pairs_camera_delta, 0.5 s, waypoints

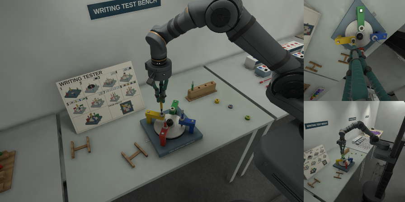R 43 -8 863, 7 75 66, 95 -24 18, 11. Base. Camera 786, -7 -75 -66

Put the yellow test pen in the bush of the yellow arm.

position x=+2 y=+23 z=+21 rotation rx=+0.1 ry=-0.1 rz=+0.1 grip=-3 | base forward=+0 left=+0 turn_left=+0.0
